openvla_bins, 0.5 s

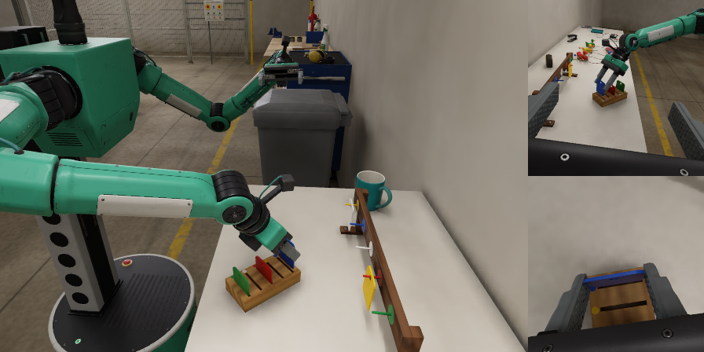R 43 148 710, 48 54 69, 58 40 -72, 54. L 50 -292 1029, -9 53 -84, -99 1 11, 110. Camera 550, 0 -88 -47

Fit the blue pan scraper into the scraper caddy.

128 132 131 128 128 128 112 128 128 128 128 128 128 255
